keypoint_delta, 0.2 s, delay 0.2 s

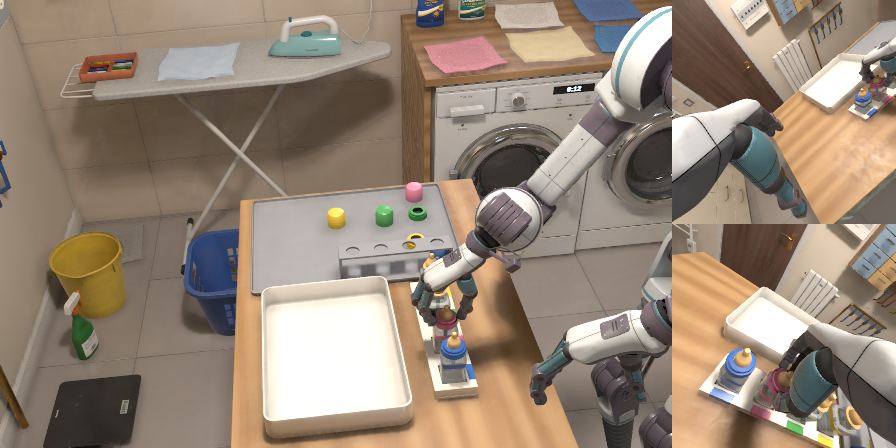R 162 1145 1182, 1 100 -2, -100 1 -4, 42, tips 19 26 153, 31 89 154, 6 88 154. L 324 917 771, 0 100 -1, 99 0 -13, 119, tips 21 14 152, 30 -130 154, 6 -130 154. Base. Camera 1268, -4 60 80, 100 6 0

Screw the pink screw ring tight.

R500502499483501502513500505t505518497i499489498m500497499 L499500501 B500500500
